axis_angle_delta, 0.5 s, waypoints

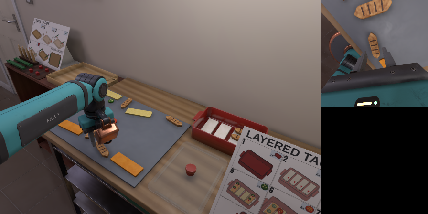R 362 230 65, 0 0 -100, 100 4 0, 44. Camera 208 -360 620, 48 67 -57, 82 -56 3

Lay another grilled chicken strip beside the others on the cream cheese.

position: 0.0 0.1 -4.4; rotation: -0.03 0.18 -0.98 0.5
